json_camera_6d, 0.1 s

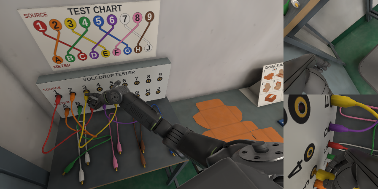R -268 10 666, -94 -30 13, -14 73 67, 13, tips 11 27 104, 19 52 105, 5 54 105, -9 36 47, -19 35 43. L -232 614 496, 9 88 46, 37 40 -84, 81, tips 13 10 103, 18 -89 104, 3 -90 105, -11 -90 102, -24 -88 86. Base. Head -26 47. Camera 1574, 0 -68 -73
{"right": {"position": [-0.268, 0.010, 0.666], "rotation": [0.299, -0.616, 0.729, -0.137, 0.728, 0.671], "gripper": 0.013, "thumb": [0.011, 0.027, 0.104], "index": [0.019, 0.052, 0.105], "middle": [0.005, 0.054, 0.105], "ring": [-0.009, 0.036, 0.047], "little": [-0.019, 0.035, 0.043]}, "left": {"position": [-0.232, 0.614, 0.496], "rotation": [0.924, -0.245, 0.293, 0.371, 0.397, -0.839], "gripper": 0.081, "thumb": [0.013, 0.010, 0.103], "index": [0.018, -0.089, 0.104], "middle": [0.003, -0.090, 0.105], "ring": [-0.011, -0.090, 0.102], "little": [-0.024, -0.088, 0.086]}, "base": [0.000, 0.000, 0.000], "head": [-0.449, 0.820]}

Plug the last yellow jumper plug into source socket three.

{"right": {"position": [-0.268, 0.009, 0.668], "rotation": [0.301, -0.614, 0.729, -0.137, 0.729, 0.671], "gripper": 0.000, "thumb": [0.015, 0.051, 0.094], "index": [0.018, 0.040, 0.100], "middle": [0.004, 0.041, 0.099], "ring": [-0.009, 0.036, 0.047], "little": [-0.018, 0.036, 0.043]}, "left": {"position": [-0.232, 0.614, 0.496], "rotation": [0.924, -0.244, 0.294, 0.372, 0.396, -0.840], "gripper": 0.081, "thumb": [0.013, 0.010, 0.103], "index": [0.018, -0.089, 0.104], "middle": [0.003, -0.090, 0.105], "ring": [-0.011, -0.090, 0.102], "little": [-0.024, -0.088, 0.086]}, "base": [0.000, 0.000, 0.000], "head": [-0.448, 0.820]}
